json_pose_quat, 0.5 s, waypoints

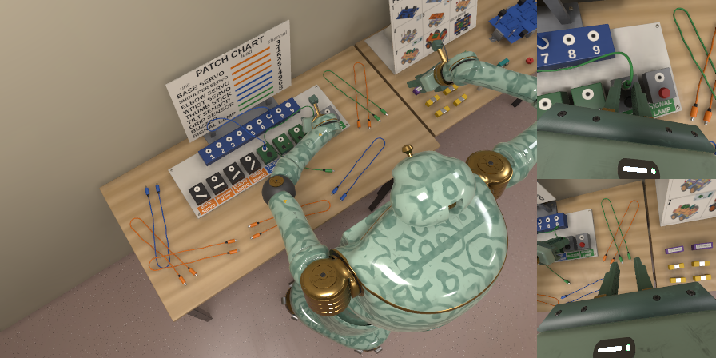R 418 -402 249, 49 5 -87, 8 -100 -1, 26. L 556 -130 55, 53 -24 -82, -42 -91 0, 20. Base. Camera 35 424 1412, 29 -21 -93, -55 -83 1
{"right": {"position": [0.418, -0.402, 0.249], "rotation": [0.016, -0.966, -0.035, -0.256], "gripper": 0.026}, "left": {"position": [0.556, -0.130, 0.055], "rotation": [0.063, 0.931, -0.203, 0.296], "gripper": 0.020}, "base": [0.000, 0.000, 0.000]}

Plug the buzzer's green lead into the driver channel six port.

{"right": {"position": [0.418, -0.401, 0.249]}, "left": {"position": [0.544, -0.125, 0.074], "rotation": [0.062, 0.931, -0.203, 0.296], "gripper": 0.026}}
